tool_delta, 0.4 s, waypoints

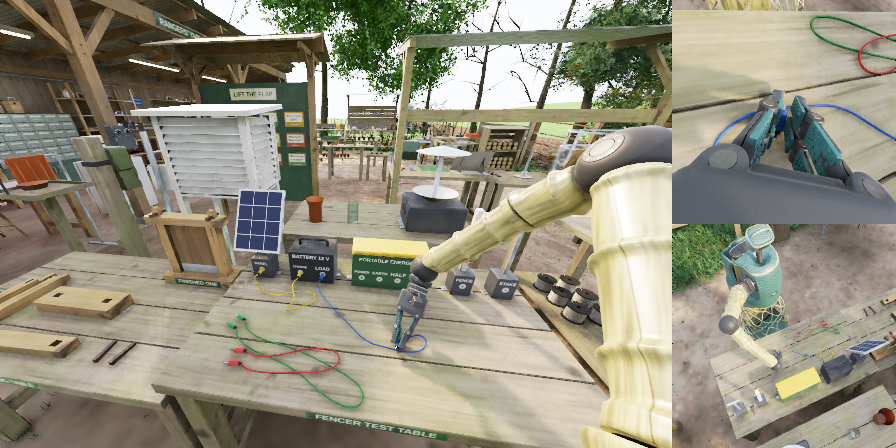R 197 626 467, -40 74 -54, -81 0 59, 13. Head -10 26. Camera 656, 0 44 90, 100 0 0

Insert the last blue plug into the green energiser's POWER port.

R501501498497501504487 E501500
